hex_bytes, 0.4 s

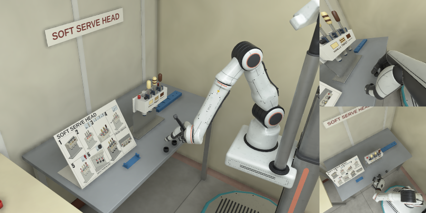R 75 999 1283, -62 70 36, 56 8 82, 27, tips 22 33 177, 22 100 178, 9 62 105, -14 57 94, -31 56 84. Base. Camera 1128, 1 53 85, 100 -1 0

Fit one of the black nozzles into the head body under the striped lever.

726978866667AAE936CDA800800800800800800800800800800800800800800800800800800
